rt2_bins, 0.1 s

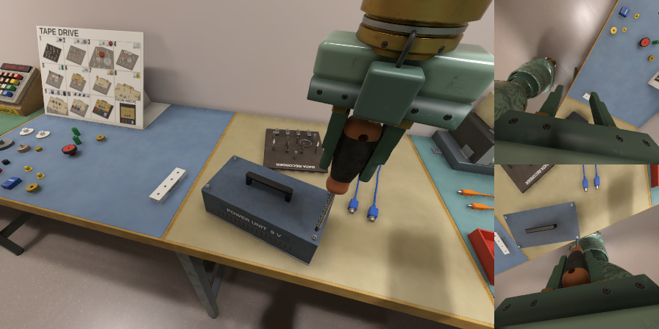R 381 -113 1091, 0 1 -100, -44 -90 -1, 33. L 439 361 1123, -1 -1 -100, 100 0 -1, 50. Base. Head 0 43. Camera 205 0 1252, 73 0 -68, 0 -100 0

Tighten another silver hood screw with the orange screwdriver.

0 133 137 130 128 128 148 255 128 128 128 128 128 128 138 128 128 128 128 128
